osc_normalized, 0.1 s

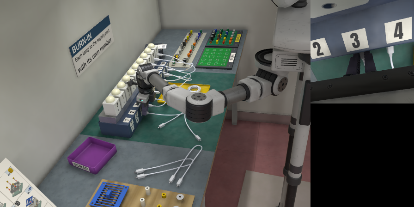R 793 61 40, 17 1 -99, 2 -100 0, 11. Base. Camera 209 1192 926, 35 -75 -56, -93 -34 -13

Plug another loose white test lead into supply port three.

[0.000, 0.000, 0.000, 0.000, 0.000, 0.000, 0.53, 0.000, 0.000, 0.000]
